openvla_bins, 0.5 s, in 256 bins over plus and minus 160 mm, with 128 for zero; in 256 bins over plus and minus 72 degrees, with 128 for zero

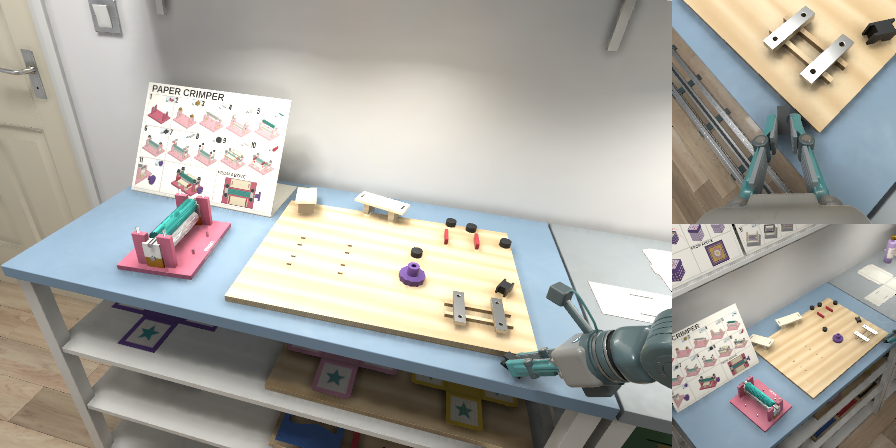R 296 223 636, -41 37 84, 82 -26 51, 15. Base. Camera 529, 5 -85 -52

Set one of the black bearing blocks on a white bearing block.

146 106 117 129 111 118 0 128 128 128
